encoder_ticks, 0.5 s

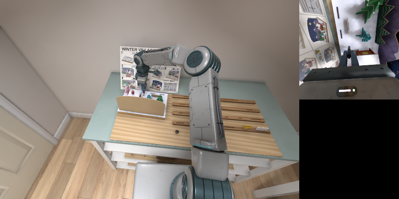R joints 5 59 48 78 -46 63 -34, 629 225 903, 0 -1 -100, -99 12 0, 11. Torso joints 536. Base. Camera 0 155 1542, 64 3 -77, 5 -100 0
2107,2714,2592,2940,1529,2767,1665,11,536,0,0,2048

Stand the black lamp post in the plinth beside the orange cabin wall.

2108,2725,2595,2940,1520,2758,1670,0,536,0,0,2048
